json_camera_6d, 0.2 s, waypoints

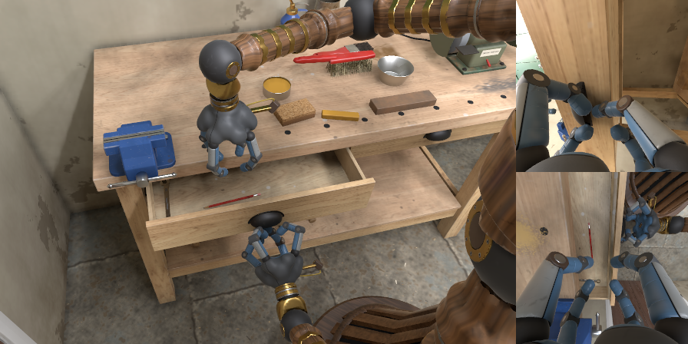R -65 -29 1004, 3 65 76, -49 67 -55, 50, tips 0 -35 179, 35 0 179, 0 35 179, -35 0 179. L 25 146 1157, -25 -86 45, 56 25 79, 2, tips 0 -12 161, 34 0 132, 1 -33 131, -34 0 132. Camera 969, 2 -66 -75
{"right": {"position": [-0.065, -0.029, 1.004], "rotation": [0.869, 0.362, -0.338, -0.495, 0.670, -0.553], "gripper": 0.050, "thumb": [0.000, -0.035, 0.179], "index": [0.035, 0.000, 0.179], "middle": [0.000, 0.035, 0.179], "ring": [-0.035, 0.000, 0.179]}, "left": {"position": [0.025, 0.146, 1.157], "rotation": [0.791, -0.450, -0.416, 0.558, 0.251, 0.791], "gripper": 0.002, "thumb": [0.000, -0.012, 0.161], "index": [0.034, 0.000, 0.132], "middle": [0.001, -0.033, 0.131], "ring": [-0.034, 0.000, 0.132]}}

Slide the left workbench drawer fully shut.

{"right": {"position": [-0.065, -0.029, 1.005], "rotation": [0.869, 0.362, -0.338, -0.494, 0.670, -0.554], "gripper": 0.050, "thumb": [0.000, -0.035, 0.179], "index": [0.035, 0.000, 0.178], "middle": [0.000, 0.035, 0.179], "ring": [-0.034, 0.000, 0.178]}, "left": {"position": [0.012, 0.104, 1.192], "rotation": [0.788, -0.454, -0.416, 0.563, 0.259, 0.785], "gripper": 0.007, "thumb": [0.000, -0.006, 0.165], "index": [0.034, 0.000, 0.132], "middle": [0.000, -0.034, 0.133], "ring": [-0.034, 0.000, 0.132]}}
